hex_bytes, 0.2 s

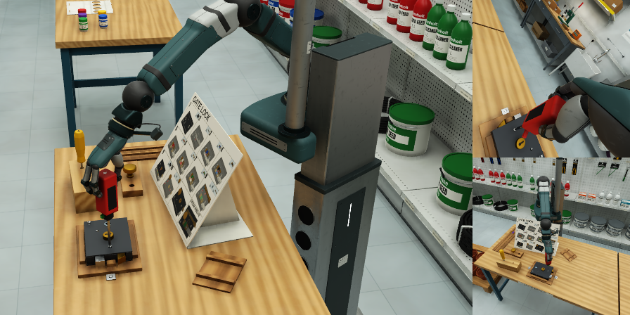R -289 857 1376, -1 100 4, -74 2 -67, 36, tips 11 21 124, 24 71 125, 7 73 125. Base. Camera 1080, 2 48 87, 100 -3 0

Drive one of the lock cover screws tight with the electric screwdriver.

800800800800800800C9080080080080D80A805800800800800800800
